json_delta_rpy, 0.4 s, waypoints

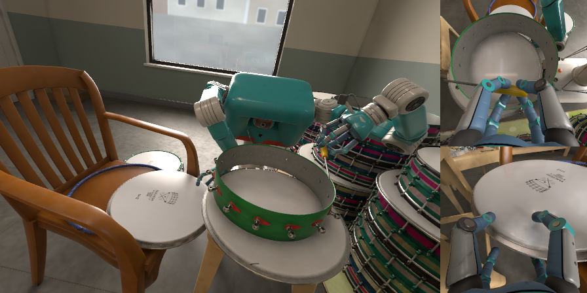R 490 -213 409, 78 -41 -47, -62 -48 -62, 80, tips 0 -47 123, 47 0 123, 0 47 123, -47 0 123. L 567 128 728, 0 -64 -77, -72 -54 44, 18, tips 0 15 122, 15 0 122, 0 -16 122, -16 0 122. Camera 1123 -128 959, -88 -7 -46, -14 98 11

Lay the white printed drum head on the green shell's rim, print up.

{"right": {"position": {"x": 13.3, "y": -4.1, "z": 0.0}, "rotation": {"roll": -0.6, "pitch": -1.6, "yaw": 0.0}, "grip": 0.61, "thumb": {"thumb_x": 0.0, "thumb_y": -4.0, "thumb_z": 0.0}, "index": {"index_x": -7.4, "index_y": 0.0, "index_z": 0.0}, "middle": {"middle_x": 0.0, "middle_y": -7.6, "middle_z": 0.0}, "ring": {"ring_x": 7.6, "ring_y": 0.0, "ring_z": 0.0}}, "left": {"position": {"x": 0.0, "y": 0.0, "z": 0.2}, "grip": 0.02, "thumb": {"thumb_x": 0.0, "thumb_y": -22.8, "thumb_z": -14.9}, "index": {"index_x": -31.0, "index_y": 1.0, "index_z": -22.0}, "middle": {"middle_x": -2.0, "middle_y": 32.0, "middle_z": -23.0}, "ring": {"ring_x": 32.0, "ring_y": 1.0, "ring_z": -23.0}}}
